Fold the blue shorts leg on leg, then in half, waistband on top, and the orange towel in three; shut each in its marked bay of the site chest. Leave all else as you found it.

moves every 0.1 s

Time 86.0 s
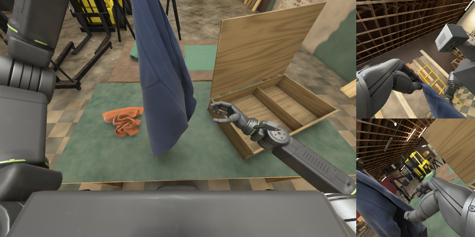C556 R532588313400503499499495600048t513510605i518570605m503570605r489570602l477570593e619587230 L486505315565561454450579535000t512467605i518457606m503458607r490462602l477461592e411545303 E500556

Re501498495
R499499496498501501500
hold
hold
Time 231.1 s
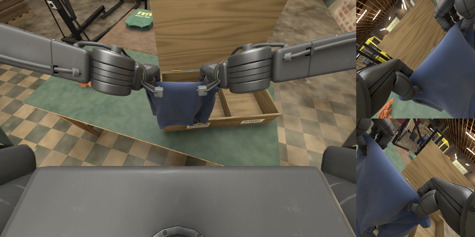C562 R521579322497599514474486596003t514525604i518542605m503540606r489540603l477540592e600523289 L480579321503599514475514404003t513475604i518460605m503461606r490461603l477460592e397518292 E500562

B484450519
B485455517
B487461515
B489468513
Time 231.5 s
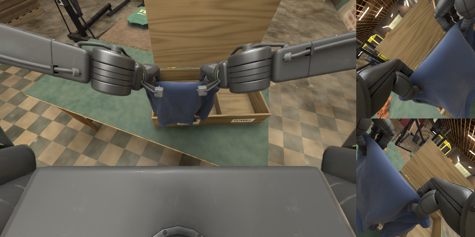C562 R521579322496599514474486596003t514525604i518542605m503540606r489539603l477540592e601523289 L480579321503599514475514404003t513475604i518460605m503461606r490461603l477460592e397518291 E500562

B491474510
B493480508
B496486505
hold
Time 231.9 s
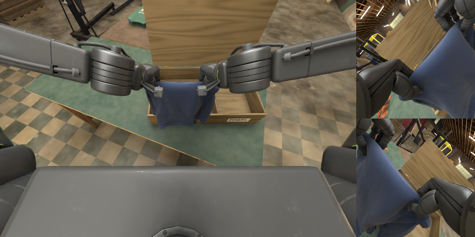C562 R520579322497599514474486596003t514525604i518542605m503540606r489539603l477540592e602523289 L480579321503599514475514404003t513475604i518460605m503461606r490461603l477460592e398518290 E500562

hold
hold
hold
hold
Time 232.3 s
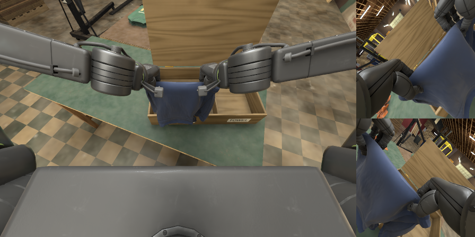C562 R521579321497599514474486596003t514525604i518542606m503540606r489539603l477540592e603523288 L481579320503599514475514404003t513475604i518460605m503461606r490461603l477460592e400518289 E500562

hold
hold
hold
hold
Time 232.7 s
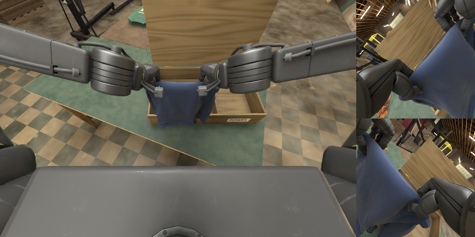C562 R521579321497599514474486596003t514525604i518542606m503540606r489539603l477540592e603523289 L480579321503599514475514404003t513475604i518460605m503461606r490461603l477460592e399518289 E500562

hold
hold
hold
hold
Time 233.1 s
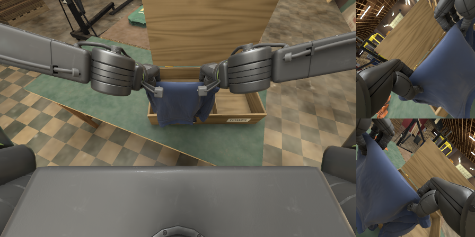C562 R521579321497599514474486596003t514525604i518542606m503540606r489539603l477540592e603523289 L480579320503599514475514404003t513475604i518460605m503461606r490461603l477460592e400518289 E500562

hold
hold
hold
hold
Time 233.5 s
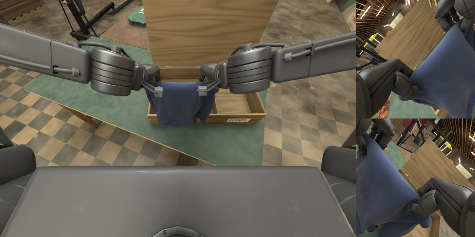C562 R521579321497599514474486596003t514525604i518542606m503540606r489539603l477540592e603523289 L480579320503599514475514404003t513475604i518460605m503461606r490461603l477460592e400518289 E500562

hold
hold
hold
hold
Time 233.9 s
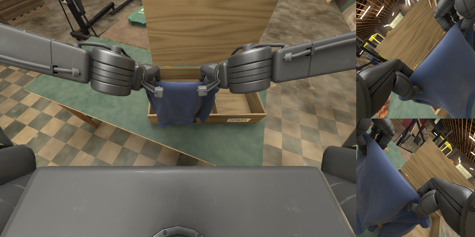C562 R521579321497599514474486596003t514525604i518542606m503540606r489539603l477540592e603523289 L480579320503599514475514404003t513475604i518460605m503461606r490461603l477460592e400518289 E500562

hold
hold
hold
hold
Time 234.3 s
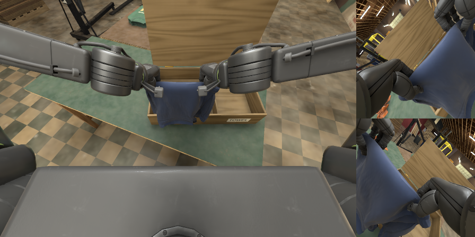C562 R521579321497599514474486596003t514525604i518542606m503540606r489539603l477540592e603523289 L480579320503599514475514404003t513475604i518460605m503461606r490461603l477460592e400518289 E500562

hold
hold
R500501499 L500501499
R500506499e500507500 L500506499e500508500
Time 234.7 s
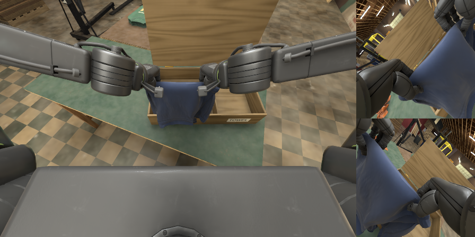C562 R521579322497599514474486596003t514525604i518542606m503540606r489539603l477540592e603523289 L481579321503599514475514404003t513475604i518460605m503461606r490461603l477460592e400518290 E500562

R500514499e500516500 L500514499e500516500
R500523498e500524500 L500523499e500524500
R500529499e500529501 L500529499e500529502
R500530499e500529502 L500530498e500530502
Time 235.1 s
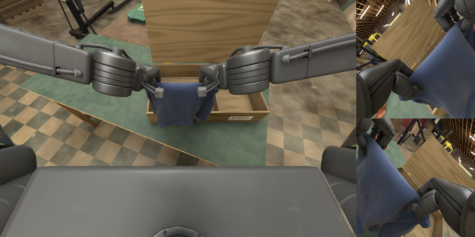C562 R521580322497599514474486596003t514525604i518542606m503540606r489539603l477540592e603522289 L481580321503599514475514404003t513475604i518460605m503461606r490461603l477460592e400517290 E500562

R500527499e500528501 L500528498e500528501
R500526498e500527500 L499526498e500526500
R500525498e500527500 L499525498e500526500
R500524498e500525500 L500523499e499525500
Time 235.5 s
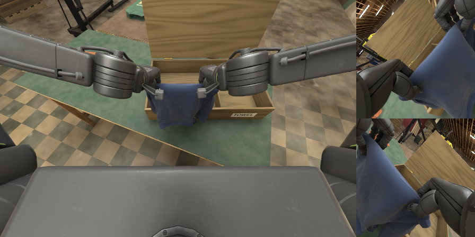C562 R521581321497599514474486596003t514525604i518542606m503540606r489539603l477540592e603523289 L480581320503599514475514404003t513475604i518460605m503461606r490461603l477460592e400518290 E500562

R500523499e500525500 L500523499e500525500
R500523499e500524500 L500523499e500525500
R500520499e501523499 L500521499e499523499
R500514499e501518497 L500514499e499518497
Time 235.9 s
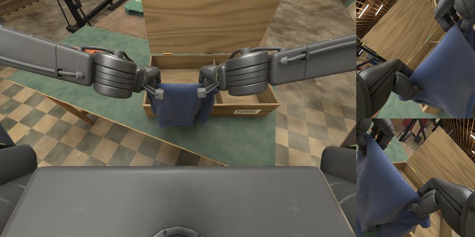C562 R521580322497599514474486596003t514525604i518542606m503540606r489539603l477540592e603523289 L481580321503599514475514404003t513475604i518460605m503461606r489461603l477460592e400518290 E500562

hold
hold
hold
hold
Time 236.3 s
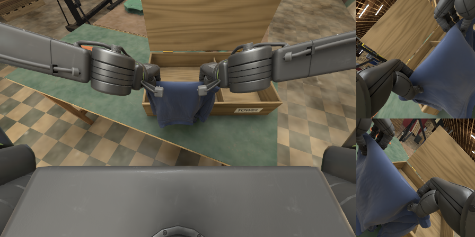C562 R521579322497599514474486596003t514525604i518542605m503540606r489539603l477540592e603523289 L481579321503599514475514404003t513475604i518460605m503461606r489461603l477460592e400518290 E500562

hold
hold
hold
R500501502 L499501502
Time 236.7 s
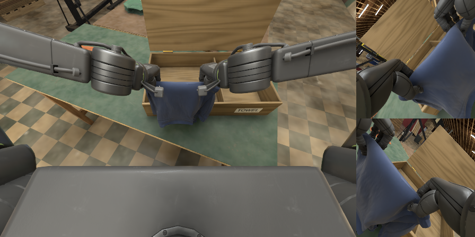C562 R521579322497599514474486596003t514525604i518542605m503540606r489539603l477540592e603523289 L481579321503599514475514404003t513475604i518460605m503461606r489461603l477460592e400518290 E500562

R500503507 L499503508
R500506515 L499506515
R501508520 L500508521
R501510523500499500500 L500510523500499500500
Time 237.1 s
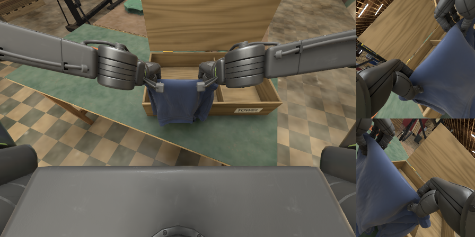C562 R521581327497599513474486596003t514525604i518542606m503540606r489539603l477540592e603524290 L481581326503599513475514404003t513475604i518460605m503461606r489461603l477460592e400520291 E500562

R501510524 L500510524
R501510524 L499510524
R500510523 L499510524
R500510524e495506506 L499510524e505506507
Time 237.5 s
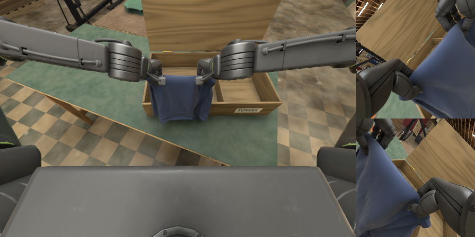C562 R521585336497599513473486595003t514525604i518542606m503540606r489539603l477540592e602528292 L480585335503599513475514404003t513475604i518460605m503461606r489461603l477460592e401523293 E500562

R500510524e494505507 L500510524
R500509524e494505507 L499510525
R500510524e495506507 L499510525
R500510525 L499510525
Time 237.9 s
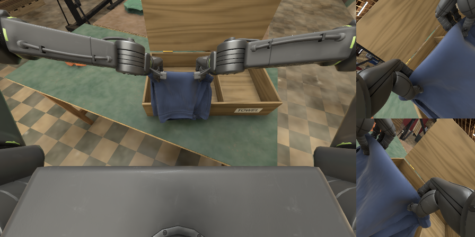C562 R521589345497599513473486595003t514525604i518542606m503540606r489539603l477540592e599529294 L480589344503599513475513404003t513475604i518460605m503461606r489461603l477460592e403525295 E500562

R500510525 L500510524
R500510525 L500510524
R500510524 L499510524
R500510524 L499510524
